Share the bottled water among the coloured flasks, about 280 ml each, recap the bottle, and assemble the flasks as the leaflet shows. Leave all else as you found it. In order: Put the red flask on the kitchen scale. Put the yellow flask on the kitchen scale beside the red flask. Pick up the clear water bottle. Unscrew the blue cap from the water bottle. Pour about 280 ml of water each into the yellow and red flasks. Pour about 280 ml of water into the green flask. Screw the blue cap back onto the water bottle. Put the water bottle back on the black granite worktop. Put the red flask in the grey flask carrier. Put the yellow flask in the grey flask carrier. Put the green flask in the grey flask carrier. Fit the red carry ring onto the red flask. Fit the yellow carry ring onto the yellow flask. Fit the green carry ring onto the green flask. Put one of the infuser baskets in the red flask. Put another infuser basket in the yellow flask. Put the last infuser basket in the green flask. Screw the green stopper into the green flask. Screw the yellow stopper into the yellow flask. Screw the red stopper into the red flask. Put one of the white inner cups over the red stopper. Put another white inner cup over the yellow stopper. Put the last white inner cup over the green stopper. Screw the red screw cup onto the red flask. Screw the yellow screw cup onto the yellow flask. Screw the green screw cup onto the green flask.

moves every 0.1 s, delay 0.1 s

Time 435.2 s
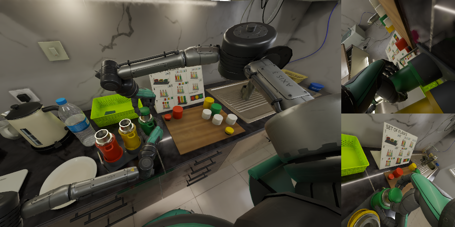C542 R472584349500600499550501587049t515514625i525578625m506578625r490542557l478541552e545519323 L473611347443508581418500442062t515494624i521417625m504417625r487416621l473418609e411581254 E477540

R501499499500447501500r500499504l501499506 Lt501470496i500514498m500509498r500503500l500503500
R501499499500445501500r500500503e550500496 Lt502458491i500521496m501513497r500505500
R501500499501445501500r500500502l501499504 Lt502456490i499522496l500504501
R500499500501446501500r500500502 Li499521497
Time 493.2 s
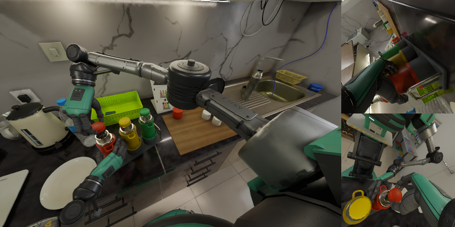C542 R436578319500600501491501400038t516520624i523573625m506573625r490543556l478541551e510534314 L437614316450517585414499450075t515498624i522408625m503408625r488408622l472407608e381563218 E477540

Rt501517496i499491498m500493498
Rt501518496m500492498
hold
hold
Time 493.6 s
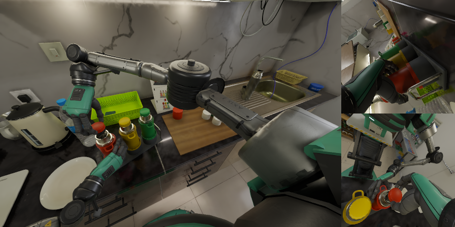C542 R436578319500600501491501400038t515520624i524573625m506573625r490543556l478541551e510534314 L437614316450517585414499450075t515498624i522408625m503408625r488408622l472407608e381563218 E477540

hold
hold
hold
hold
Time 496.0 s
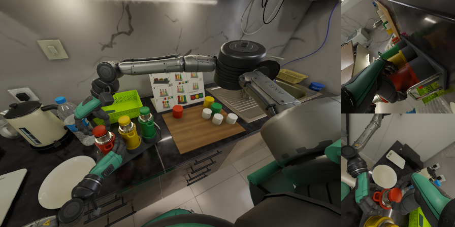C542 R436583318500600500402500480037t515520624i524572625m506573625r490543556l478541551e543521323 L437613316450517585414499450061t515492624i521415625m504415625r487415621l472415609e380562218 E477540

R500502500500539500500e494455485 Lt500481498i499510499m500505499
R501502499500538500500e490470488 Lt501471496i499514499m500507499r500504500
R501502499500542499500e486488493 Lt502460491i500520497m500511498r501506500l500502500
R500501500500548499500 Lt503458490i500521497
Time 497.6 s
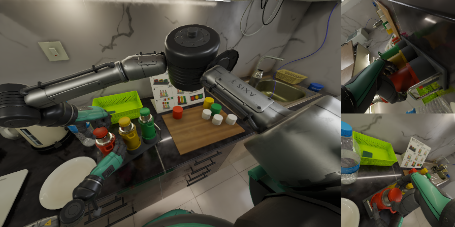C542 R436584318499600500534500594037t515520624i524572625m506572625r490543556l478541551e510520311 L437613316450517585414499450061t515492624i521416625m504415625r488415622l473416609e381562218 E477540

Rt501516497i499492499 Lr500505499l500502500
Rt500508499i499496499m500497499
R500500500t500501500i500500499m500500501e500507502 Lt501467494
Rt500499500i500501500m500501500 Lt501468495i499516499
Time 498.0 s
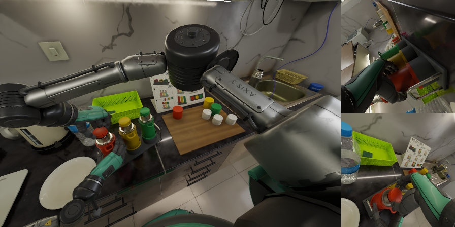C542 R436584318499600500534500594038t515519624i524573625m506573625r490543556l478541551e510521311 L437613316450517585414499450061t515491624i521416625m504415625r487415621l473416609e381563218 E477540

Rt500499500i500502500m500502500 Lt501469495i499515499m500508499l500503501
Rt500498500i500502500m500502500 Lt501470496
Rt500497500i500503500m500504500 Lt501471496i500514499
R501500500500486500500t500494500i500506500m500506500r500498503l500499503e512505509 Ll500501500
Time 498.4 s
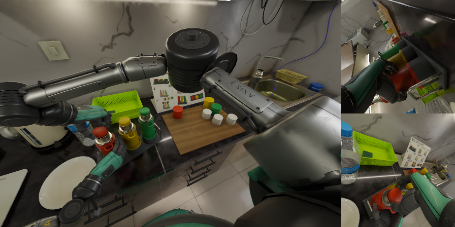C542 R436584318499600500534500594043t515517625i524575625m506575626r490543556l478541551e510521311 L437613316450517585414499450061t515492624i521416625m504415625r487415621l473416609e381562218 E477540

R501499500500464500500t500496500r500498507 Lm500507499
R501499500500450500500l501498506e541505523
R501499500500446500500r500500503 Lt501470495i500515499m500508499
R501500500500446500500r500500502l500500503
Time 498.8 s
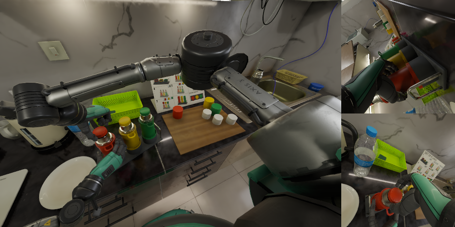C542 R436584318500600499481501598053t515513625i524580625m506580625r490541562l479540556e525524320 L437613316450517585414499450061t515492624i521416625m504415625r487415621l473416609e381562218 E477540

R500499500500445501500r500500502l500500502e547504514
R500499500500446501500l500500502
R501499500500449501500r500500502
R501500500500451501500r500500502e525513505
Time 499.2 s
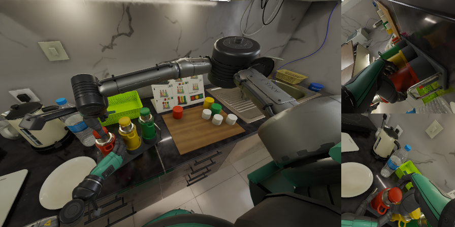C542 R437584318500600500417500555053t515512625i524580625m506581625r490541564l478539559e542527324 L437613316450517585414499450061t515492624i521416625m504415625r487415621l473416609e381562218 E477540

R500500501500454501500
R499499501499456501500
R500499501499456501500
R500499501500455501500
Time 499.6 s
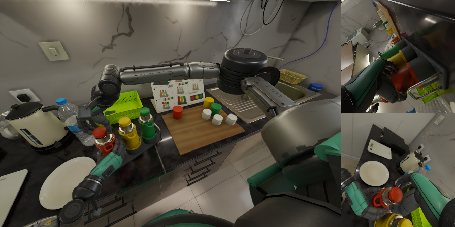C542 R437584318500600500400500491053t515512625i524580625m506581625r490541566l478539559e544535325 L437613316450517585414499450061t515492624i521416625m504415625r487415621l473416609e381562218 E477540

R500500501500452501500
R500500500500449500500
R499500500500446500500
R499500500501445501500
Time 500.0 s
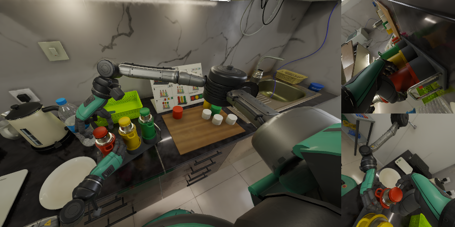C542 R437584318500600499431499428053t515512625i524580625m506581625r490541566l478539559e530542322 L437613316450517585414499450061t515492624i521416625m504415625r487415621l473416609e380562218 E477540

R500500499500457501500
R500500499500478500500
hold
hold
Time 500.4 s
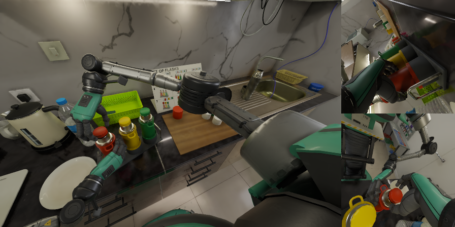C542 R437584318499600499474498404053t515512625i524580625m506581625r490541566l478539559e518542318 L437613316450517585414499450061t515491624i521416625m504415625r487415621l473416609e381562218 E477540

hold
hold
hold
hold
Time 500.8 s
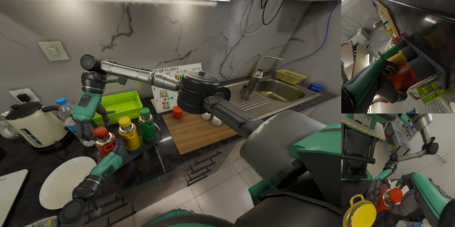C542 R437584318499600499473499404053t515512625i524580625m506581625r490541566l478539559e518542318 L437613316450517585414499450061t515492624i521416625m504415625r487415621l473416609e381562218 E477540

R499499500501500500500t500505500i500495500m500495500
R499499499502500500500
R499500499t500505500i500495500m500495500
Rt500504500i500495500m500495500
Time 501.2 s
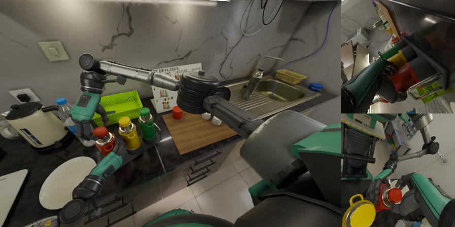C542 R436584318499600501473501404045t515516625i524576625m506576625r490541566l478539559e518542318 L437613316450517585414499450061t515492624i521416625m504415625r487415621l473416609e381562218 E477540

Rt500504500i500496500m500496500
Rt500504500m500499500
Rt500508499i499497500m500496499
R500499500500504500500t501523494i499489498m500488496r500500497l500500498
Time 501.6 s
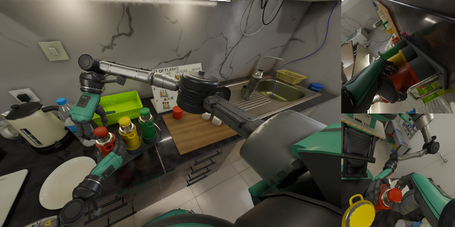C542 R436584318499600501473501404041t515518625i524574626m506574626r490541566l478539559e518542318 L437613316450517585414499450061t515492624i521416625m504415625r487415621l473416609e381562218 E477540

R500500500500523500500t503536488i498482495m500481493l501500497e524498512
R500500500500543500500t503532489i498483495m500483494r500500497
R502500501500552500500t503529491i498484496r500500497l501501498
R501500500500554501500t502525493i498486497m499486496r500500497l501500498
